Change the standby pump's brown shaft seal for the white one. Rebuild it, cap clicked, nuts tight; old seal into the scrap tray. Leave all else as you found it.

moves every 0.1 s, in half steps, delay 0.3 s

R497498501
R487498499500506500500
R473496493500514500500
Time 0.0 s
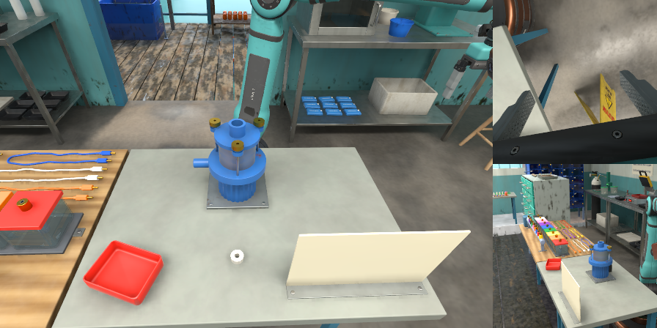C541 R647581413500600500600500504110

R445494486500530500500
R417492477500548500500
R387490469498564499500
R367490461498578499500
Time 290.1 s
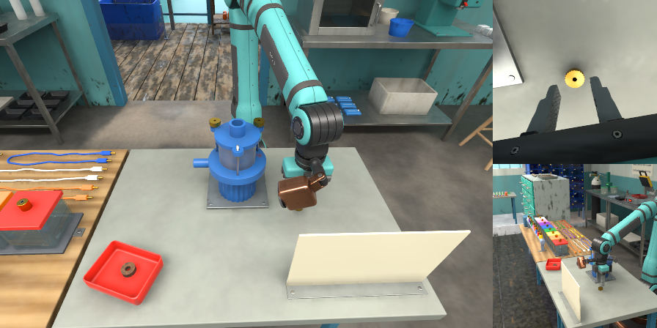C541 R537634368500600500600500510039

R498520504
R498532504
R498538504500502500500
R499538502
R499532502
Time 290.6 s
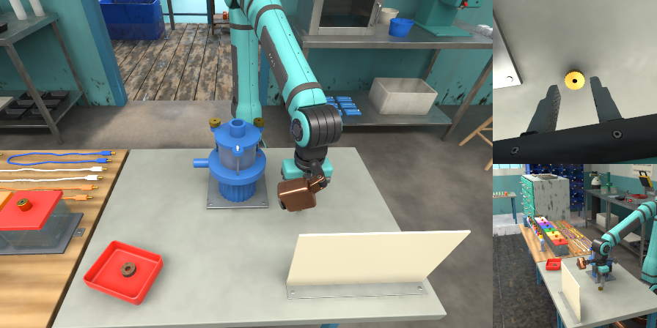C541 R537636368500600500600500510039

R501522503
hold
hold
hold
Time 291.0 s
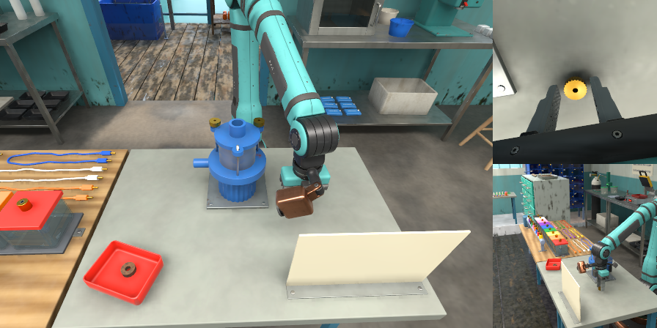C541 R537642368500600500600500509039

hold
R499498502500500500476
hold
hold
hold
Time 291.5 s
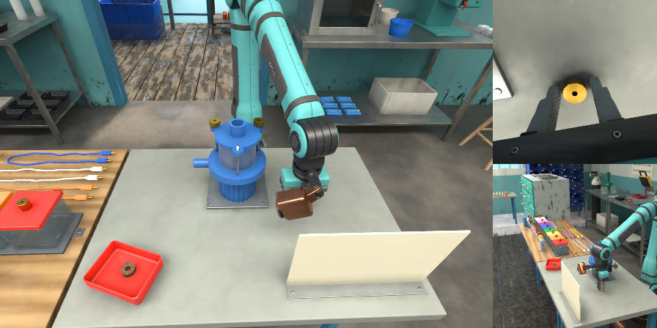C541 R537643369500600500600500509039

R500488500500496500500
R500470500500490500500
R500440500500466500500
R499408502498432499500
R497378503500400500500
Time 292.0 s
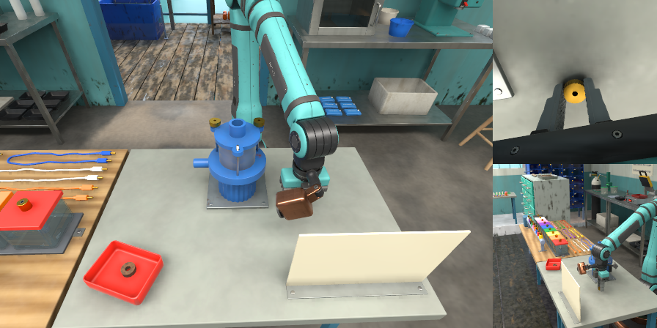C541 R537643369500600500600500509024

R497358503500376500500
R488348502500366500500
R480348501500360500500
R464354503501362498500
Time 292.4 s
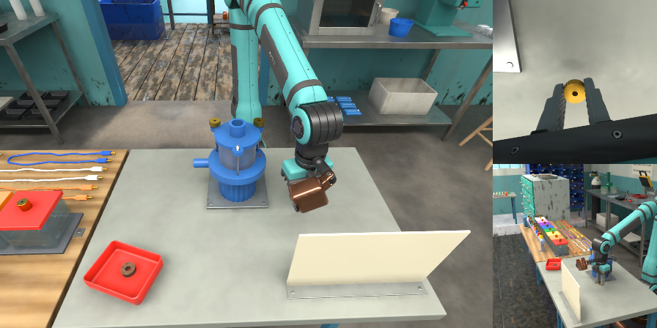C541 R537631368500600500593500538024

R447366502500366500500
R432378502502370501500
R416394504502374501500
R405408504502376501500
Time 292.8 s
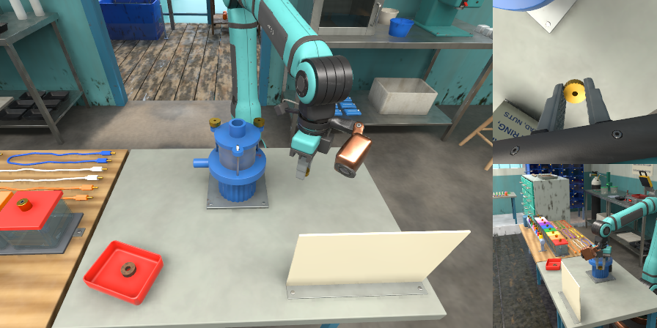C541 R536611368500600500551500586024

R394428504502380501500
R386444503500382500500
R384464502499384502500
R388486504499390502500
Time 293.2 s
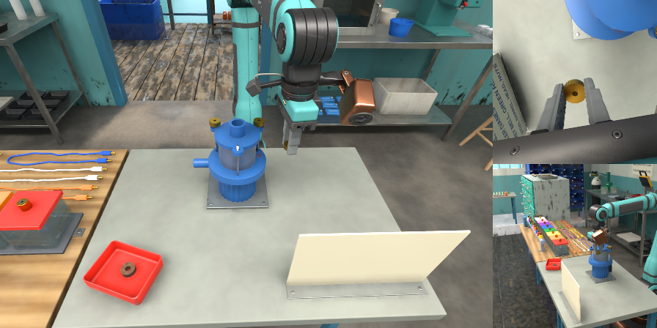C541 R525592369501600500482500598024

R402508503501402503500
R428526503501426503500
R456534501501448503500
R480528502
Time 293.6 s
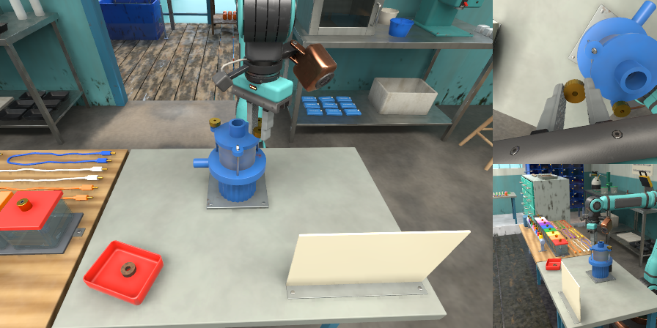C541 R506583369501600500422501562024

hold
hold
hold
hold
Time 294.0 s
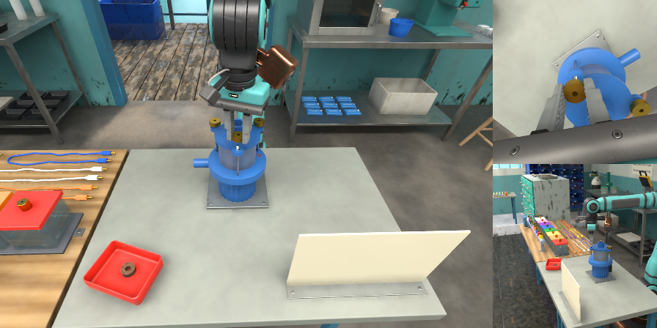C541 R496587369500600501405500532024

hold
R499502502
R499506502
R499510502
R499510502
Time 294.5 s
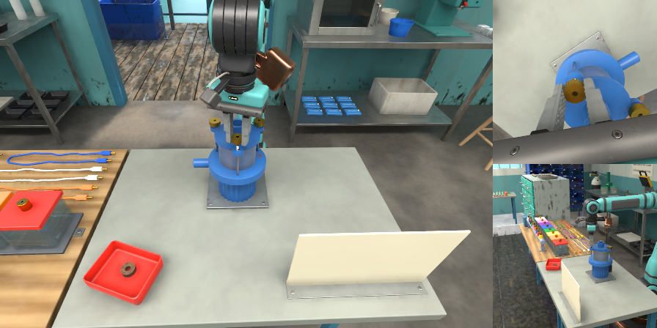C541 R496588369500600501405500530024

R499510502
R500510500
R499512502
R499510502
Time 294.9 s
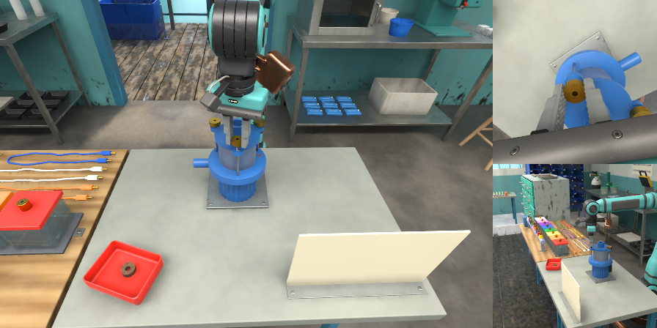C541 R496590369500600501405500530024

R499506502
hold
hold
R499500502500548500500
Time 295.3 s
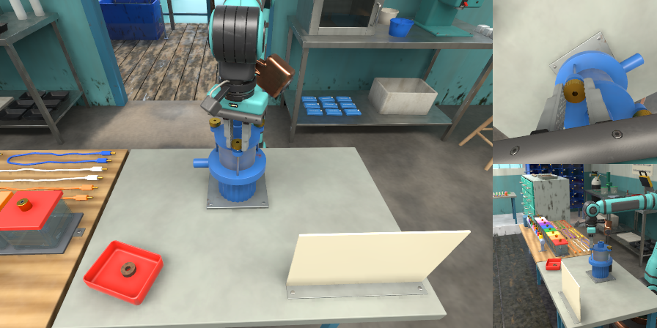C541 R496592369500600501405500530024

R499500502500594500500
R499500502499632502500
R499500502499646502500
R499500502499652502500
R499500502499654502500
